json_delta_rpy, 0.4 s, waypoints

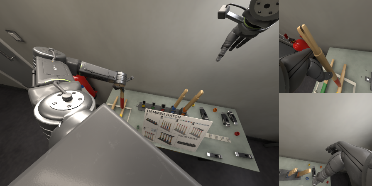R 569 7 627, 0 0 -100, 100 0 0, 81, tips 13 -10 103, 18 89 104, 3 90 105, -11 90 102, -24 88 86. L 356 419 259, 2 -16 -99, -17 -97 16, 15, tips 13 -20 104, 13 -57 105, 5 -38 53, -9 -35 47, -18 -35 43. Base. Head 39 55. Camera 110 47 835, 44 36 -82, 63 -78 0

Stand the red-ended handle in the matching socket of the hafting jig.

{"right": {"position": {"x": 0.0, "y": -0.1, "z": 0.0}}, "left": {"position": {"x": 107.6, "y": -107.0, "z": 66.4}, "rotation": {"roll": 0.3, "pitch": -15.8, "yaw": -27.1}, "grip": 0.00, "thumb": {"thumb_x": 1.0, "thumb_y": -13.1, "thumb_z": -3.8}, "index": {"index_x": 2.2, "index_y": 13.2, "index_z": -3.6}, "middle": {"middle_x": 0.0, "middle_y": 0.0, "middle_z": -0.1}, "ring": {"ring_x": -0.3, "ring_y": 0.7, "ring_z": 0.6}, "little": {"little_x": 0.4, "little_y": 0.0, "little_z": 0.0}}}
